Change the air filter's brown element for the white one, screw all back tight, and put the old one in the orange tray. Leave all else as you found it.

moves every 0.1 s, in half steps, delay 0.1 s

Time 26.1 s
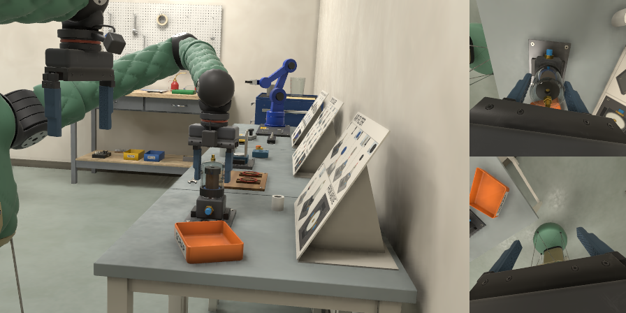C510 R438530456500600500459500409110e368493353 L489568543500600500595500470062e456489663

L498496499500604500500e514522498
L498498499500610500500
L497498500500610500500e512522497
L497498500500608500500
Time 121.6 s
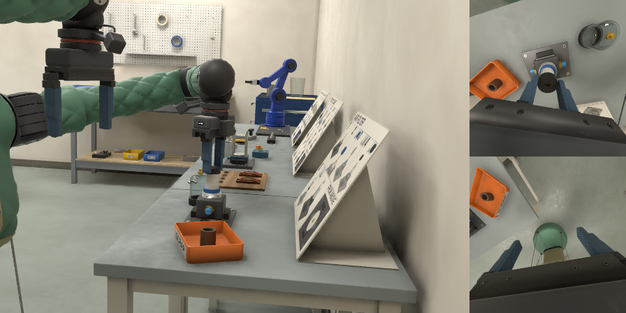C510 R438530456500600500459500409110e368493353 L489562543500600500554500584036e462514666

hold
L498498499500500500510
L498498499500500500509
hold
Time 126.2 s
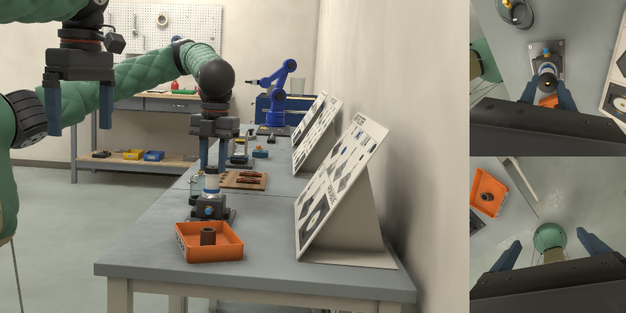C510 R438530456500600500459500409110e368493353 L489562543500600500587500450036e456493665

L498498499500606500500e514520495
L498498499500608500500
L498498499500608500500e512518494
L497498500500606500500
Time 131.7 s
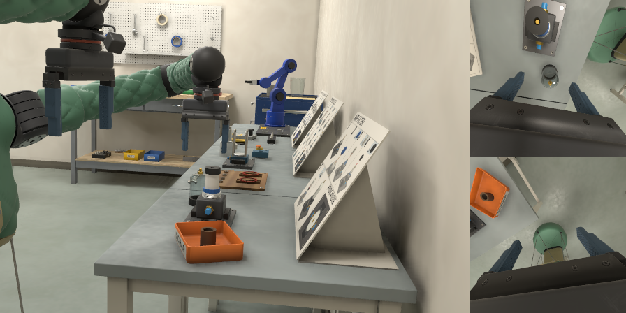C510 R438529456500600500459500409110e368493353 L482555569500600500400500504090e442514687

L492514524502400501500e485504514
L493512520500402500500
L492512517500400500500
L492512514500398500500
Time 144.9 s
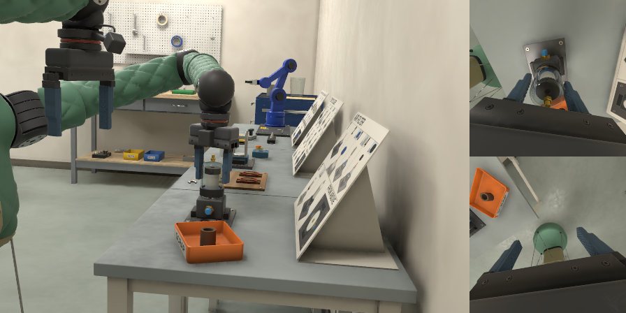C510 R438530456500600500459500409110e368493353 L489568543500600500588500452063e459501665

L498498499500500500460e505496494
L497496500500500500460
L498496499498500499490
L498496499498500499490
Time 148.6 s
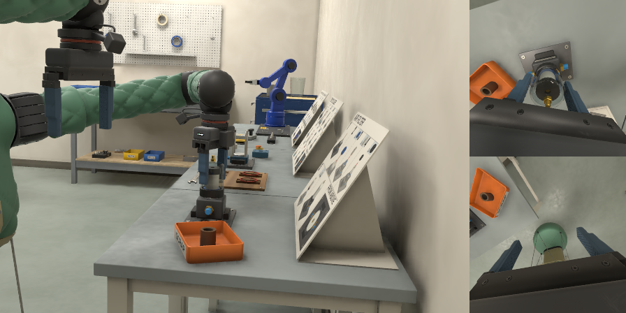C510 R438530456500600500459500409110e368493353 L490568543500600500552500585063e463518666

L497498500500482500500
L497498500500450500500e503492492
L497498500500422500500
L497496500500402500500
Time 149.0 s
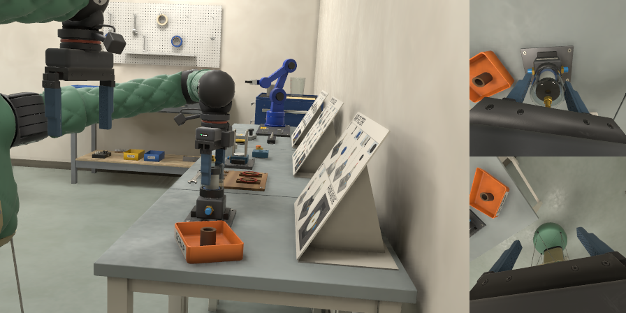C510 R438530456500600500459500409110e368493353 L490568543500600500530500596063e463517666

L497496500500394500500e503492492
L498496499501392498500
L498496499501390498500e503486492
L498498499500390500500
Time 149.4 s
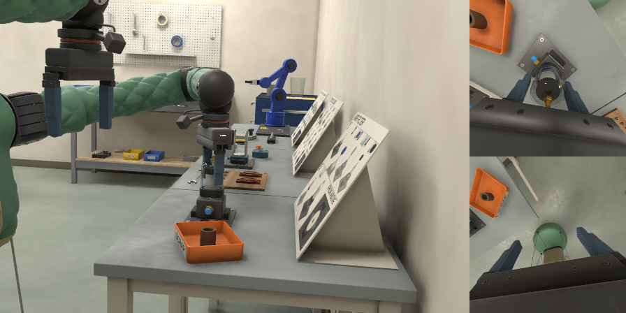C510 R438530456500600500459500409110e368493353 L490568543500600500452500588063e463515666

L498496499500388500500e503488492
L497498500500390500500
L496496499500390500500e502488494
L497498500500392500500
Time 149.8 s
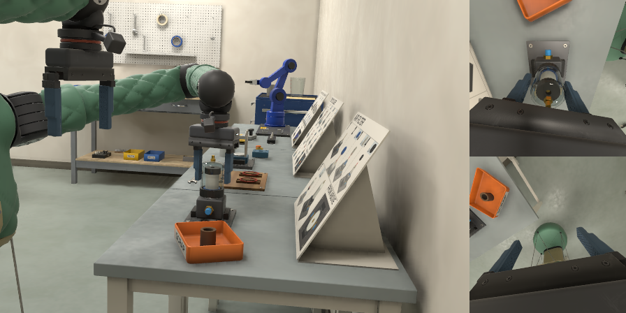C510 R438530456500600500459500409110e368493353 L490568543500600500403500523063e462512666

L498496499500388500500e503488492
L498498499500388500500
L498496499500390500500e503486490
L498496499500392500500
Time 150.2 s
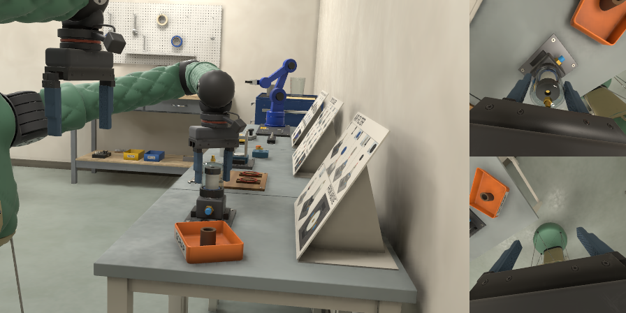C510 R438530456500600500459500409110e368492353 L489568543500600500418500443063e461509666

L497496500500390500500e502488491
L497496500500388500500
L497496498500392500500e504486488
L497498498500390500500
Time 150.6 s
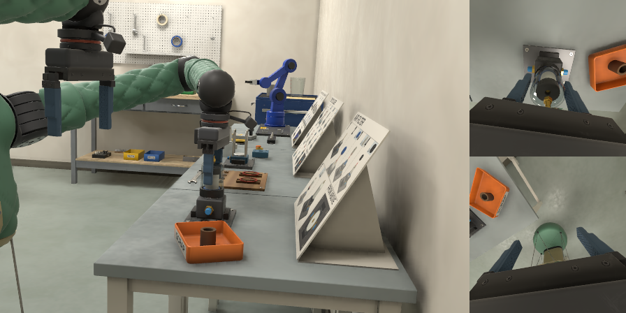C510 R438530456500600500459500409110e368493353 L490568543500600500487500401063e460506666

L497496500501390498500e503486490
L499498502500390500500
L498496499500398500500e503486490
L497496500500412500500
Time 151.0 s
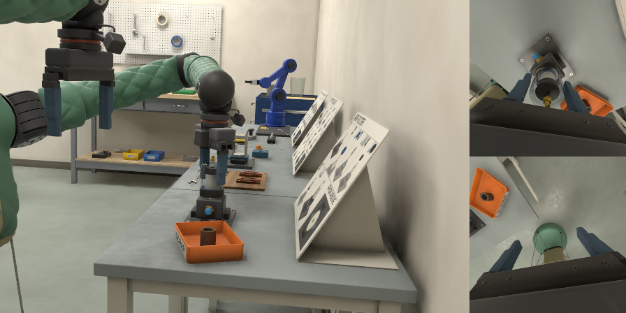C510 R438530456500600500459500409110e368493353 L490568543500600500564500423063e460503665

L497496500501436498500
L497498500500470500500
hold
hold
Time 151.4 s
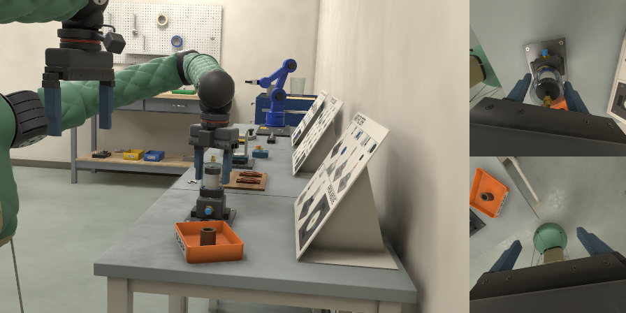C510 R438530456500600500459500409110e368493353 L489568543499600500588501453063e459501665

L498498499501502498460
L498496499501502498460
L498496499500500500460
L498496499500500500490
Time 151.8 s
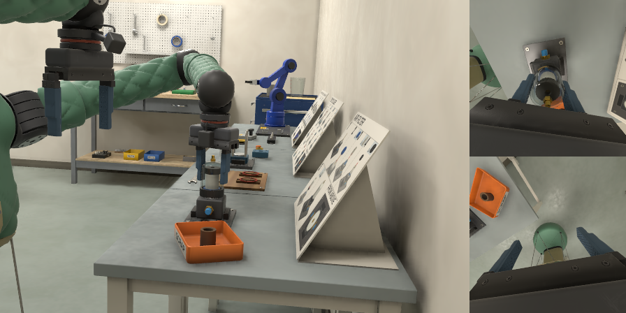C510 R438530456500600500459500409110e368493353 L489568543500600500588500452053e459501665

L498496499498518499490e505500494
L498496499500550500490
L498496499500578500500
L498496499500598500500e510516497
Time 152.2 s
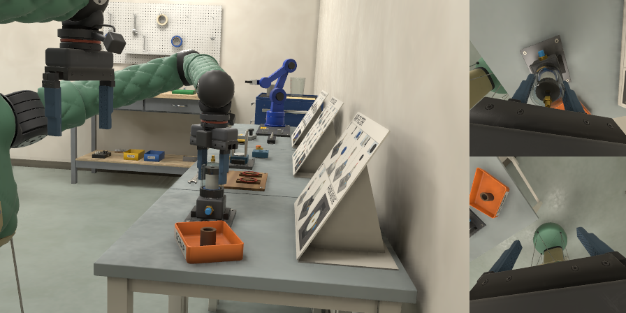C510 R438530456500600500459500409110e368493353 L489568543500600500573500432052e459502665

L498496499500606500500
L498496499500610500500e509514494
L498496499500612500500
L498496499500612500500e509514494
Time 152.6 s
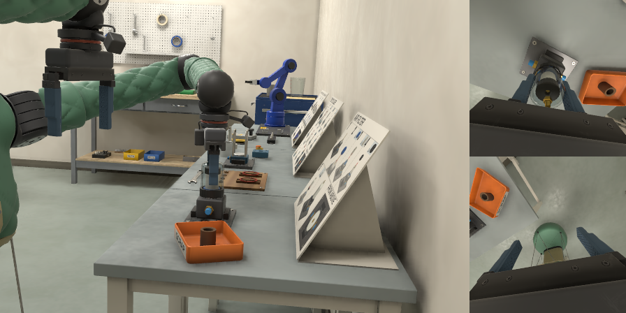C510 R438530456500600500459500409110e368493353 L489568543500600500502500400052e460505666

L498496499500612500500
L498496499500612500500e509516494
L498496499500610500500
L498496499500610500500e509516494
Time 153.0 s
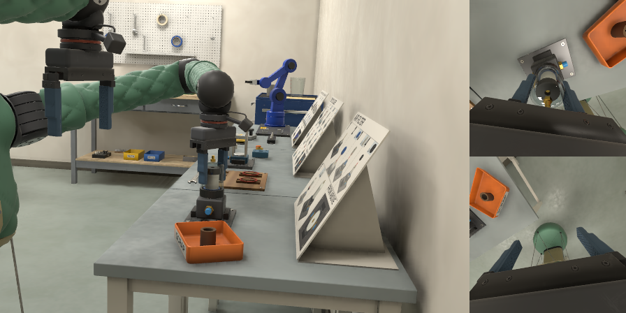C510 R438530456500600500459500409110e368493353 L489568543500600500427500431052e461508666

L498496499502612501500
L498496499502608501500e509510494
L498496499500610500500
L498496499500612500500e509512492
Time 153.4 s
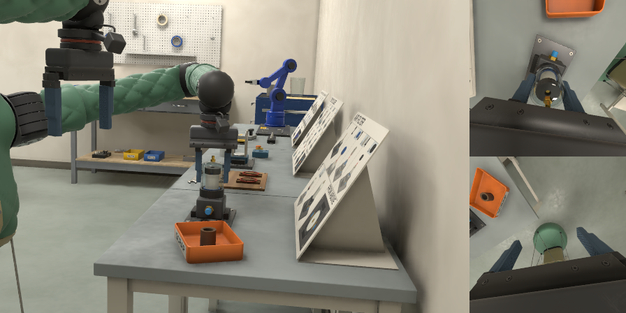C510 R438530456500600500459500409110e368493353 L489568543500600500400500508052e461511666

L498496499500610500500
L498496499500608500500e510512490
L498496499500610500500
L498496499501608498500e509510492
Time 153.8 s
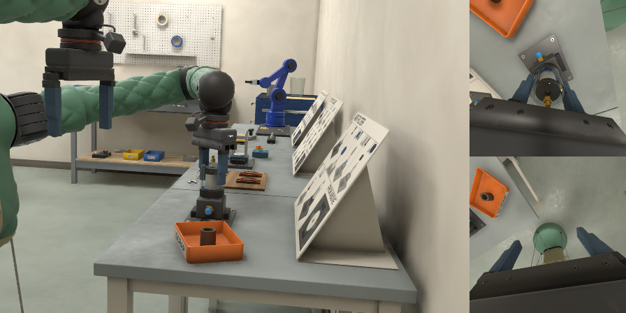C510 R438529456500600500459500409110e368493353 L490568543500600500439500579052e462514666

L498496499501610498500
L498496499501612498500e509512492
L498496499501604498500
L498496499501590498500e508506493
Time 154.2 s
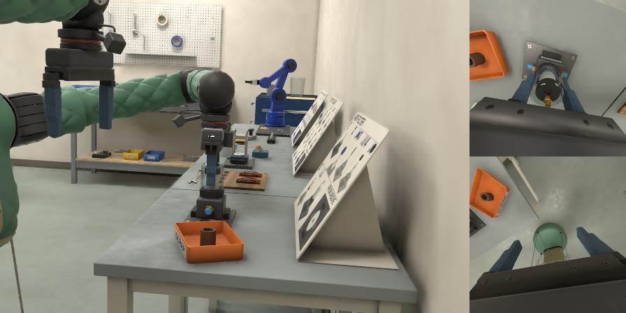C510 R438530456500600500459500409110e368493353 L490569543500600500517500599052e463516666

L498496499501564498500
L498496499501530498500
hold
hold
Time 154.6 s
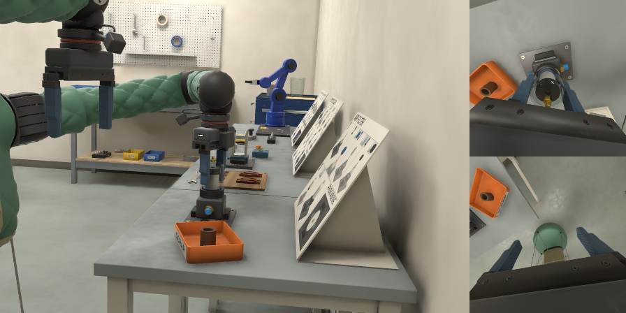C510 R438530456500600500459500409110e368493353 L489569543500600500552500585052e463517666

L498496499501500498510
hold
hold
hold
L497498500500494500500
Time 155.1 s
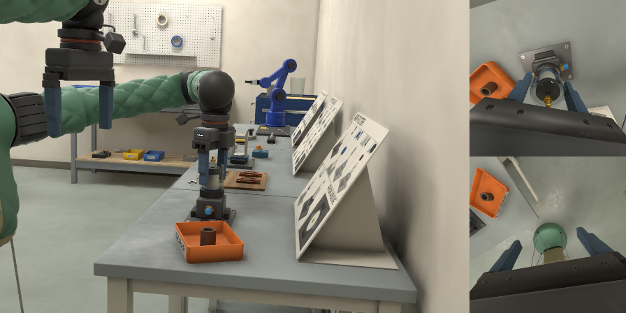C510 R438530456500600500459500409110e368493353 L490568543500600500552500585062e463517666

L497498500500466500500
L497496500500436500500
L497496500500412500500e503492492
L498498499500398500500
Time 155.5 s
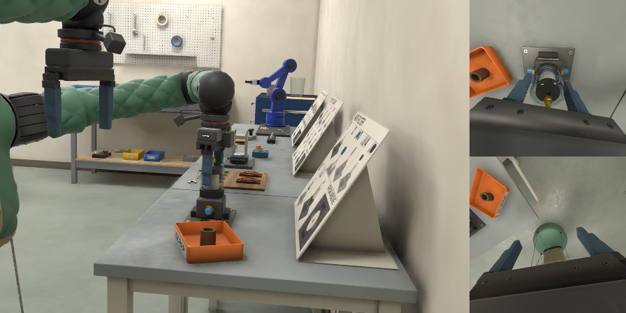C510 R438530456500600500459500409110e368493353 L489568543500600500521500598062e463517666

L498496499501392498500e503488492
L497496500501390498500
L496496499500390500500e503490492
L498498499500392500500
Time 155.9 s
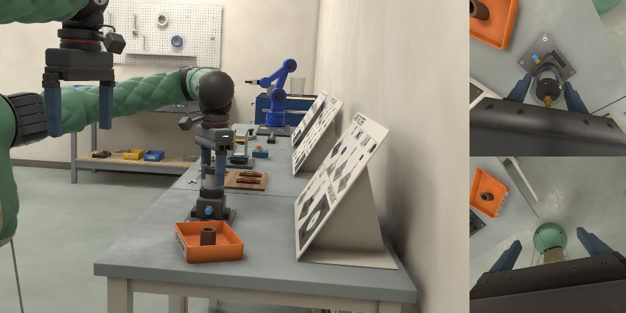C510 R438530456500600500459500409110e368493353 L489568543500600500443500582062e462514666

L498496499500390500500e503488492
L498496499500392500500
L497496500500390500500e502490494
L497498500500388500500
